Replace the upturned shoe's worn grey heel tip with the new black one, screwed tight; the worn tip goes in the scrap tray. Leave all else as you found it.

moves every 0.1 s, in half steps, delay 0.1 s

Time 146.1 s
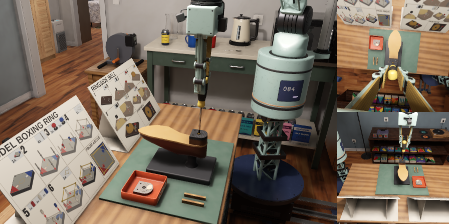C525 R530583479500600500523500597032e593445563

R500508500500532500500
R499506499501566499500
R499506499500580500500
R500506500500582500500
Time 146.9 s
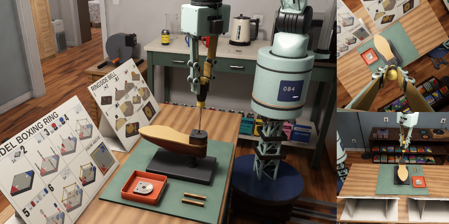C525 R530583479500600500591500541032e593445563

R500506500500582500500
R500506500500582500500
R500506500500582500500
R500506500500580500500
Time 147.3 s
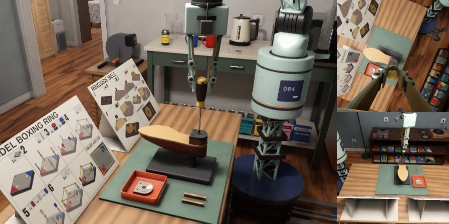C525 R530584480500600500598500480032e593445563

R500506500500582500500
R500506500500582500500
R500506500500580500500
R500506500500582500500
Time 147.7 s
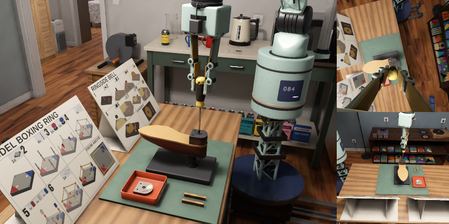C525 R530584480500600500569500427032e593445563

R500506500500582500500
R500506500499582499500
R500506500500582500500
R500506500500582500500
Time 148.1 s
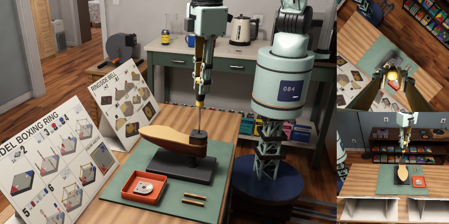C525 R530584480500600500513500401032e593444563

R501506499500582500500
R500506500500580500500
R500506500499580499500
R499506499499582499500
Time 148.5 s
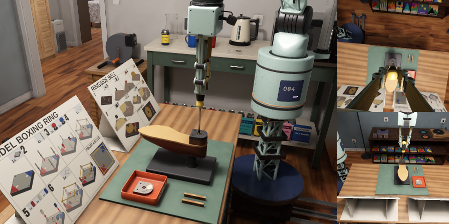C525 R530584480500600500454500411032e593444563

R500506500500582500500
R500506497500582500500
R501506499500582500500
R499506499500580500500
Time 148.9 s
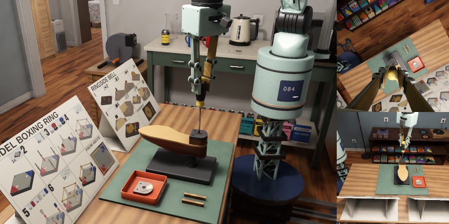C525 R530584480500600500411500455032e594445563

R499506499500580500500
R500506500500582500500
R500506500499582501500
R500506500499564501500
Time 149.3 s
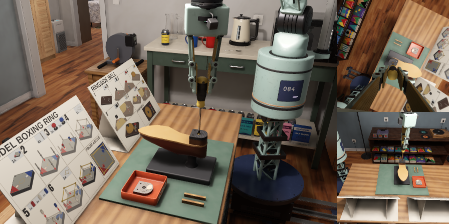C525 R530584479500600500401500515032e593445563

R499506499500530500500
R499506499500508500500
hold
hold
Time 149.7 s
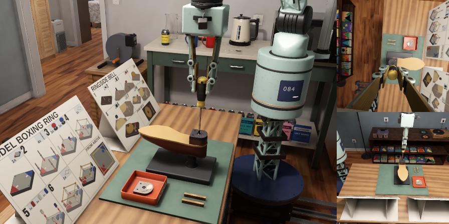C525 R530584479500600500406500535032e593445563

R500500500500496500500
R500496500500488500500
R500496500500460500500
R499496501500432500500
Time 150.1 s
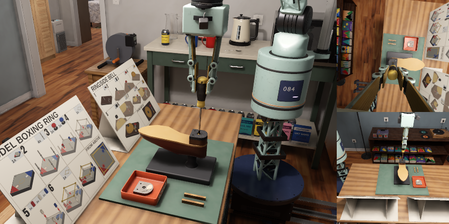C525 R530583479500600500404500527032e594444563

R499500501500422500500
R500500500500420500500
R500500500500420500500
R500500500500420500500
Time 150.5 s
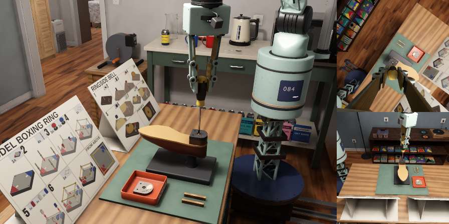C525 R530583480500600500406500467032e593444563

R500500500500420500500
R500500500500420500500
R499500501500420500500
R499500501500420500500
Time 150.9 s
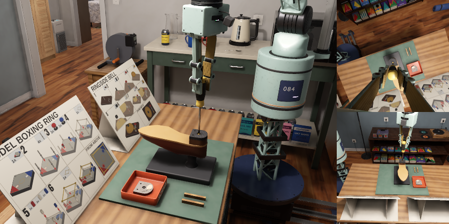C525 R530583480500600500443500418032e593445563

R500498500500420500500
R500498500500420500500
R500500500500420500500
R500500500500420500500
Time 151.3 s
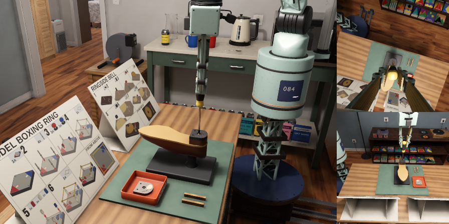C525 R530583480500600500502500400032e593445563

R500500500500422500500
R500500500500420500500
R499500499500420500500
R499500499500420500500
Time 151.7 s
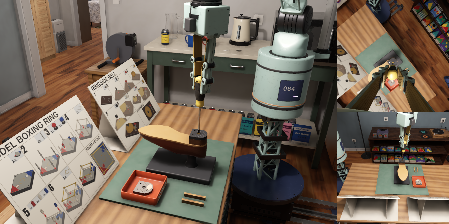C525 R530583480500600500560500420032e593445563

R500498500500420500500
R500500500500420500500
R500500500500420500500
R500500500500420500500
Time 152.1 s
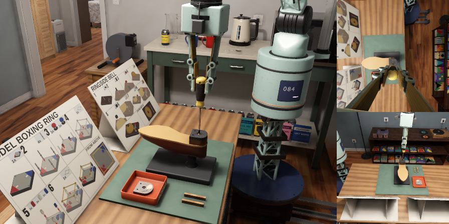C525 R530583479500600500595500469032e593445563

R500498500500420500500
R500498500500420500500
R500500500500420500500
R500500500499418499500
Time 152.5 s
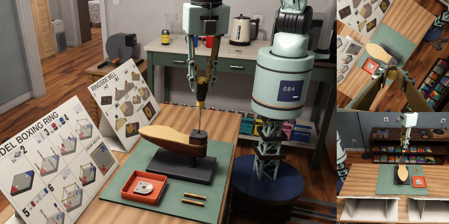C525 R530583479500600500595500531032e593445563

R501500499499420499500
R500500500500420500500
R500500500499420501500
R500500500500420500500
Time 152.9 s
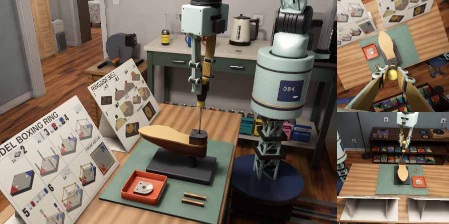C525 R530583479500600500559500581032e593445563

R500500500500430500500
R501506499500456500500
R501506501500492500500
R500508500500536500500
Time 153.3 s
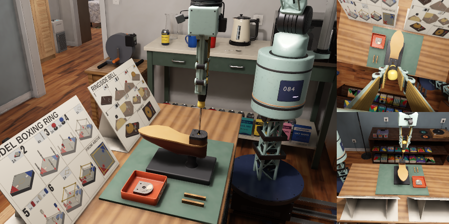C525 R530584479500600500520500598032e593445563

R499506499501568499500
R500506500500580500500
R500506500500580500500
R500508503500580500500
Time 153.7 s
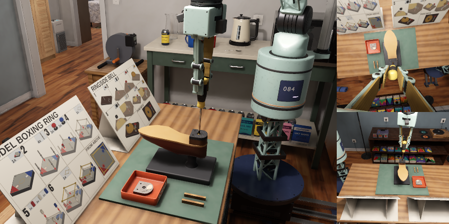C525 R530584479500600500564500576032e593445563

R497508500501580499500
R500508500500580500500
R500508500500580500500
R501508501500578500500
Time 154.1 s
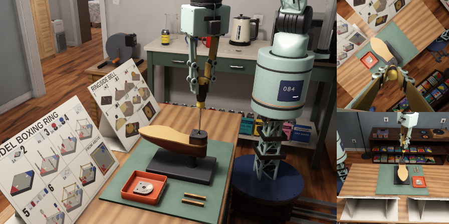C525 R530584479500600500596500526032e593445563

R499508501500566500500
R500508500500550500500
R500508500500528500500
hold
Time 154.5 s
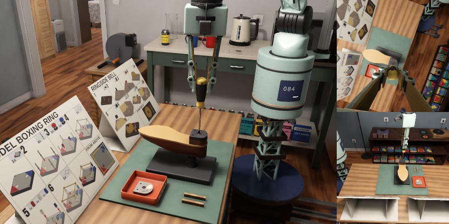C525 R530584480500600500599500483032e593445563

R500508500500504500500
hold
hold
R500508500500518500500
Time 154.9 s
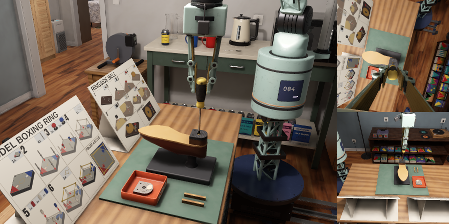C525 R530584480500600500598500481032e593445563

R500508500500536500500
R500508500500542500500
R499508499501542499500
R500508500501544499500
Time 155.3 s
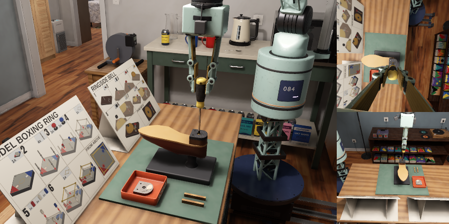C525 R530584480500600500591500458032e593445563

R500508500500544500500
R501508501500542500500
R500508500500542500500
R500508500500544500500
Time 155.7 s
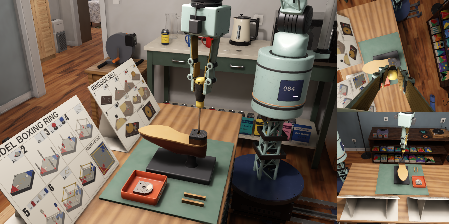C525 R530584480500600500573500431032e593445563

R500508500500544500500
R500508500500542500500
R499508499501542499500
R500508500500544500500
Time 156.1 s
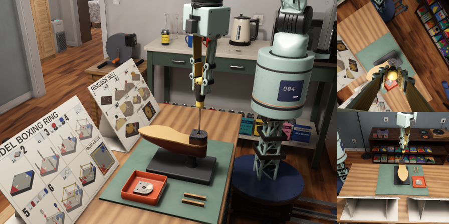C525 R530584480500600500547500412032e593445563

R500508500500544500500
R501508501500542500500
R500508500500542500500
R500508500500544500500
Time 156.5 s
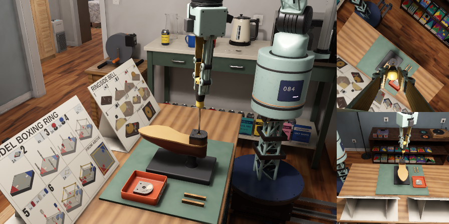C525 R530584480500600500517500402032e593444563

R500508500500544500500
R499508499501542499500
R500508500500542500500
R501508499500542500500
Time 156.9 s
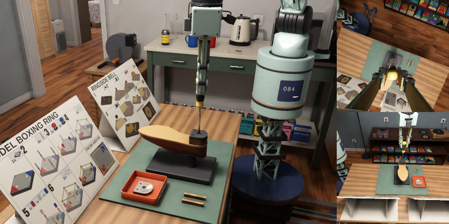C525 R530584480500600500485500401032e593445563

R501508499500544500500
R499508499500544500500
R500508500499542499500
R500508500499542499500
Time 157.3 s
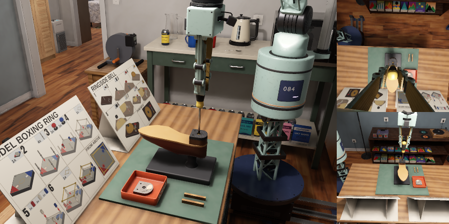C525 R530584480500600500455500411032e593445563

R500508500500544500500
R501508499500544500500
R501508499500542500500
R500508500500542500500
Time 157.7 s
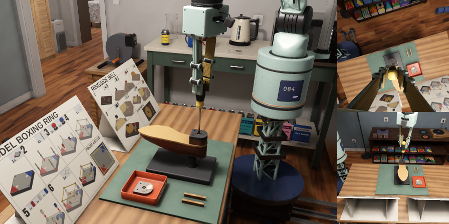C525 R530584480500600500429500430032e594445563

R499508499499544499500
R500508500499544499500
R500510500500542500500
R501510499500534500500
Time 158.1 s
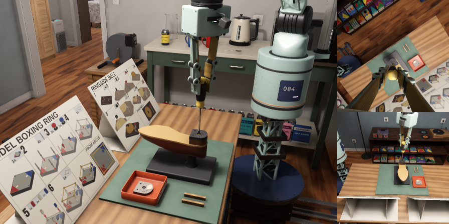C525 R530584480500600500411500454032e593445563

R500500500500496500500
hold
hold
hold
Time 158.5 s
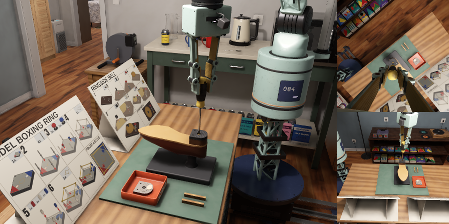C525 R530584480500600500411500455032e593445563

hold
R500504497500508500500
R500508497500516500500
R500508497500518500500
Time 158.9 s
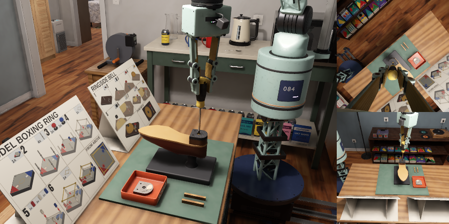C525 R530584479500600501408500461032e593445562

R500510500499520501500
R500510500499524501500
R500510500500524500500
R499500499500496500500
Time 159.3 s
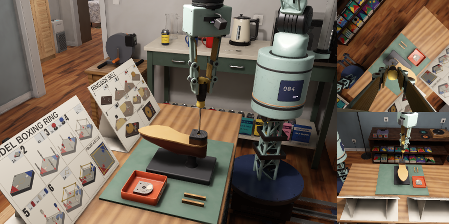C525 R530584479500600500404500473032e593445562

R500500500500488500500
hold
hold
hold
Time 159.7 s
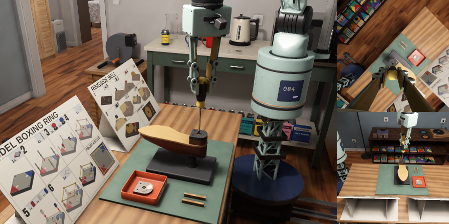C525 R530584479500600500405500468032e594445563

R499488501500492500500
R498476504500482500500
R498474507500468500500
R498482510501452501500
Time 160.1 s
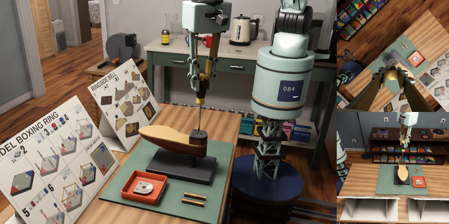C525 R530580480500600500411500454032e594443564

R504488513504434507500
R512488516508418512500
R519492520514408517500
R524500522518404522500
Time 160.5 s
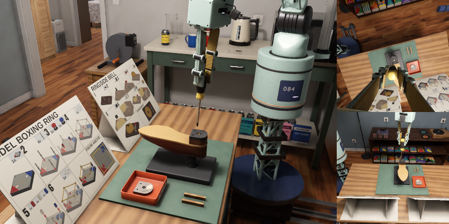C525 R532578484491600503453498412032e600438566

R528504523524402522500
R529508525531400523500
R529518525538402522500
R532526528543404522500
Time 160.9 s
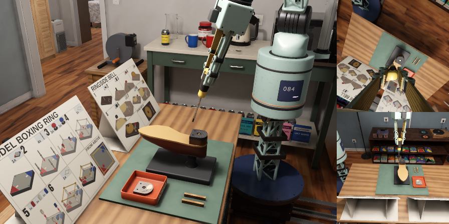C525 R538580489470595508526517405032e612433566

R529532528550406521500
R528538529556408521500
R526546530562414521500
R526554530567418521500
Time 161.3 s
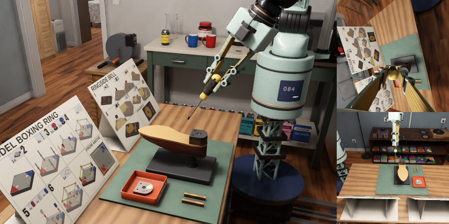C525 R544589496447583515573554458032e622435559

R523562530574422520500
R520570533579426519500
R516578532582434519500
R513582531582442519500
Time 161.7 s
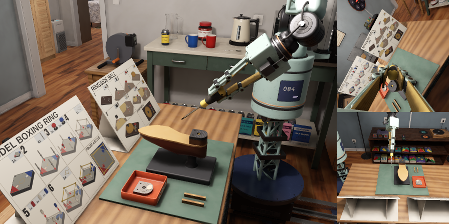C525 R548604503426563521566565537032e628448541

R508584528577456517500
R505580528570466516500
R501578524563470514500
R499576523555478514500
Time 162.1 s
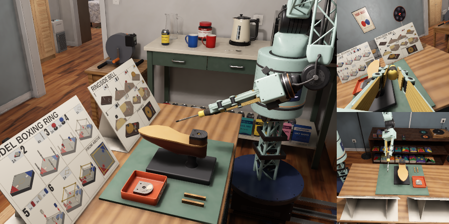C525 R549621509412541526542537583032e631474520

R495576521548484512500
R495576518545486512500
R492576518539488512500
R491578517532492514500
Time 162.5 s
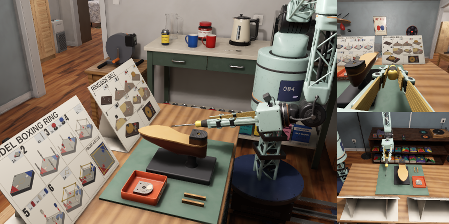C525 R548638513407523527530509595032e631502506

R490578515525496515500
R490576512514496514500
R493568510505496511500
R494556506501498507500
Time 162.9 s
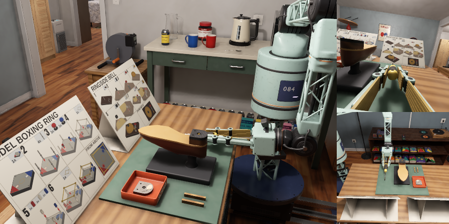C525 R546654516404508528528500596032e628529498

R497542503
R497528503
R499516501
R500508500
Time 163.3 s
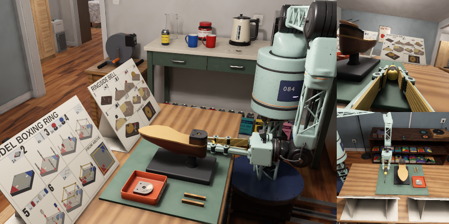C525 R545661516404507528528500596032e627537497

R500504500500498500520
hold
R500500500
hold
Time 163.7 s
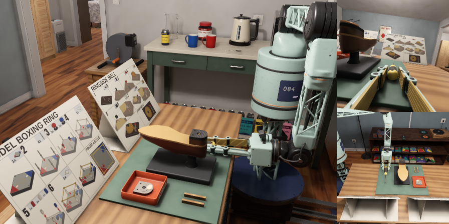C525 R545662516404507527527500596052e627538497

hold
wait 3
R500484500
R503466500500500497500
R507448499499502493500
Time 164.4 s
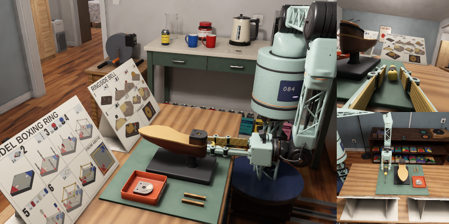C525 R545660516404508527527500596052e628534498

R509436497496502487538
R513432496493502481500
R517432495494502476500
R520436492494502473500
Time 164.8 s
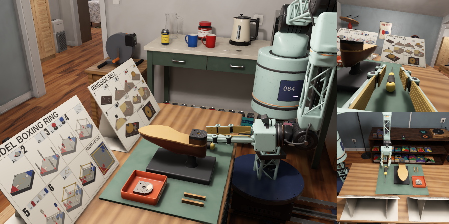C525 R548646516405519526527500596059e630508504

R520438495494504473500
R523438495492504472500
R526438492492504472500
R530438491492504474500
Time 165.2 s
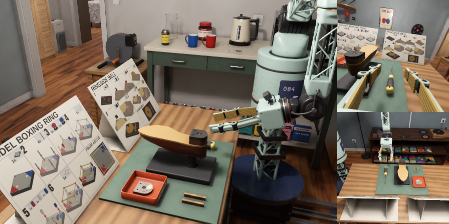C525 R553632514411539525527500596090e633479516

R529442489493502479500
R527448491496502484500
R523458492497502489500
R519468493499502493500
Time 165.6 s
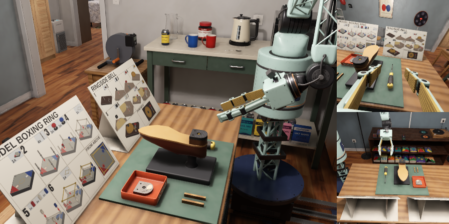C525 R559620512418552523527500596090e636461528

R514474498
R510484496
R504494499
hold
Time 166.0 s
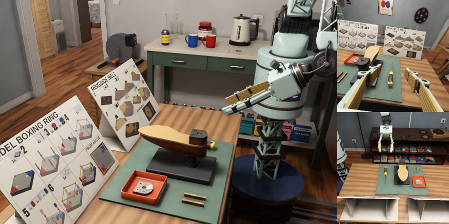C525 R562615511420555523528500596090e638458530

hold
hold
hold
hold
